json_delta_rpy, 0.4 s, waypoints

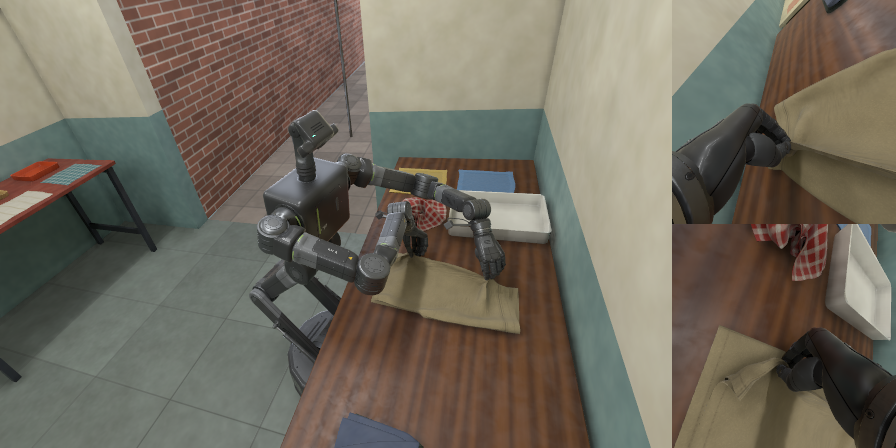R 325 165 37, 14 -34 -93, 14 94 -32, 0, tips 16 48 121, 16 59 126, 3 54 124, -12 51 121, -28 53 109. L 604 131 74, 16 -7 -98, -56 81 -15, 0, tips 15 -47 122, 17 -57 126, 3 -53 124, -12 -49 121, -28 -51 109. Base. Camera 761 -824 986, -50 64 -58, 83 54 -13

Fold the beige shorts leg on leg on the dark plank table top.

{"right": {"position": {"x": -1.6, "y": 0.4, "z": -1.9}, "rotation": {"roll": 0.0, "pitch": 0.1, "yaw": 0.0}, "thumb": {"thumb_x": 3.2, "thumb_y": 24.5, "thumb_z": -14.4}, "index": {"index_x": 3.6, "index_y": -20.3, "index_z": -8.3}, "middle": {"middle_x": 1.0, "middle_y": -6.8, "middle_z": -2.8}, "ring": {"ring_x": 0.0, "ring_y": -0.2, "ring_z": -0.1}}, "left": {"position": {"x": 0.9, "y": 8.9, "z": -26.6}, "rotation": {"roll": -8.4, "pitch": -2.3, "yaw": 0.4}, "thumb": {"thumb_x": 3.9, "thumb_y": -25.5, "thumb_z": -14.3}, "index": {"index_x": 2.4, "index_y": 20.2, "index_z": -8.5}, "middle": {"middle_x": 1.2, "middle_y": 6.9, "middle_z": -3.6}, "ring": {"ring_x": 0.0, "ring_y": 0.1, "ring_z": 0.0}, "little": {"little_x": 0.1, "little_y": 0.0, "little_z": 0.0}}, "base": {"forward": 0.0, "left": -0.2, "turn_left": 0.0}}
